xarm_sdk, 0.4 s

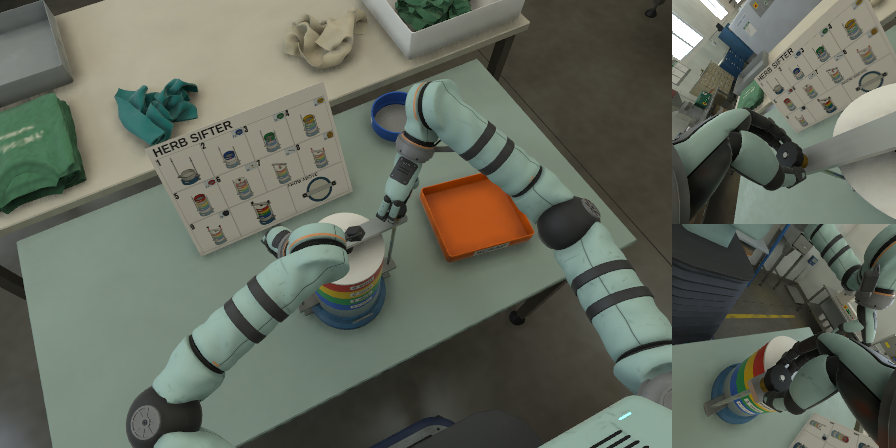R 539 -105 311, 0 0 -100, -47 88 0, 30, tips 11 18 104, 18 62 105, 2 60 104. L 537 111 311, 0 0 -100, -92 -38 0, 30, tips 12 -18 104, 17 -61 105, 3 -60 104. Base. Camera 195 158 1062, 43 -17 -89, -43 -90 -3
right.set_servo_cartesian([538.8, -105.0, 311.2, 180.0, -0.2, -152.0])
right.set_gripper_position(318)
right.move_thumb(11.3, 18.4, 104.2)
right.move_index(17.9, 62.0, 105.1)
right.move_middle(2.4, 60.5, 104.5)
left.set_servo_cartesian([537.2, 110.9, 311.4, 179.8, 0.0, -67.5])
left.set_gripper_position(319)
left.move_thumb(12.3, -17.9, 104.4)
left.move_index(17.4, -61.2, 104.6)
left.move_middle(3.0, -60.2, 104.4)
base.move(0.0, 0.0, 0.0)

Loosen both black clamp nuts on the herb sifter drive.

right.set_servo_cartesian([538.7, -104.8, 311.4, 180.1, 0.0, -199.6])
right.set_gripper_position(437)
right.move_thumb(12.3, 12.8, 104.2)
right.move_index(17.0, 67.6, 105.1)
right.move_middle(3.1, 64.7, 104.5)
left.set_servo_cartesian([537.4, 111.0, 310.8, 179.6, 0.1, -114.3])
left.set_gripper_position(432)
left.move_thumb(11.6, -12.4, 103.9)
left.move_index(17.2, -66.4, 104.6)
left.move_middle(3.0, -65.5, 104.5)
